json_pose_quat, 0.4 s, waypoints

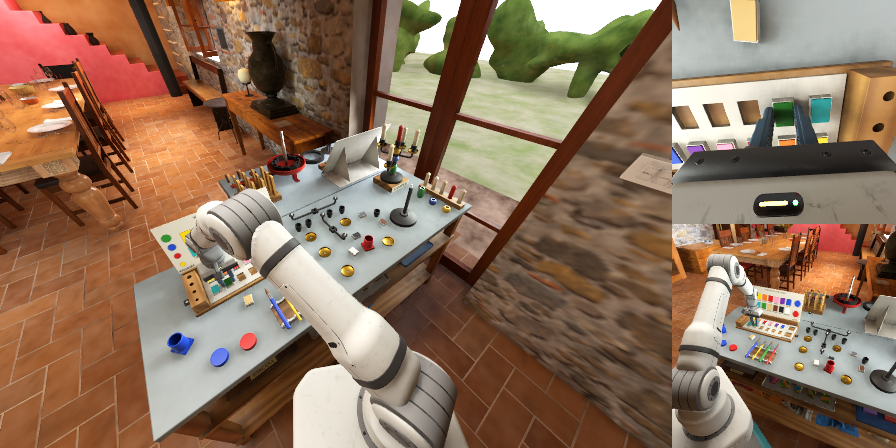R 510 460 38, 1 0 -100, -49 87 -1, 25. Base. Camera 5 137 745, 72 -11 -68, -15 -99 0
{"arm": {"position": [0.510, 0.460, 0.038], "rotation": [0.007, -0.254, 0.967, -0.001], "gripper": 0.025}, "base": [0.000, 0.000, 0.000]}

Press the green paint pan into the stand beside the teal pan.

{"arm": {"position": [0.509, 0.460, 0.022], "gripper": 0.000}}
